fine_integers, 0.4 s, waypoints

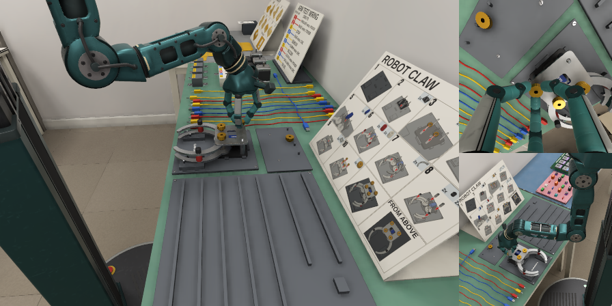R 408 -21 71, 0 0 -100, -97 23 0, 19, tips 0 -17 152, 16 9 152, -15 9 152. Base. Camera 17 -581 446, 43 69 -58, 84 -54 -2
40816,-2143,7080,-19428,24630,33,1908,0,-1721,15179,1629,941,15176,-1515,875,15238,0,0,0

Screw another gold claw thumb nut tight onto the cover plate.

40828,-2121,6873,-17243,26284,96,455,0,-924,14776,523,237,14570,-316,175,14536,-16,4,2
